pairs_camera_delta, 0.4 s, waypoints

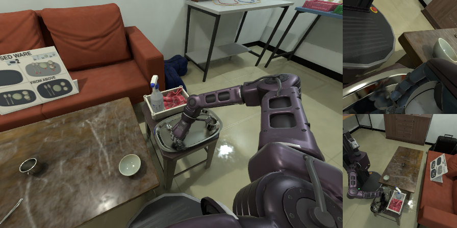R 47 129 615, 0 66 76, -67 56 -48, 8, tips 13 29 104, 18 50 105, 4 49 105, -11 50 102, -24 52 92. Base. Head -24 49. Camera 567, 0 -66 -75

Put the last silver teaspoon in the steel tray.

position x=+0 y=-10 z=-12 grip=+1 thumb thumb_x=+0 thumb_y=+0 thumb_z=+0 index index_x=+0 index_y=+0 index_z=+0 middle middle_x=+0 middle_y=+1 middle_z=+1 ring ring_x=+0 ring_y=+0 ring_z=+0 little little_x=+0 little_y=+0 little_z=+0 | base forward=+0 left=+0 turn_left=+0.0
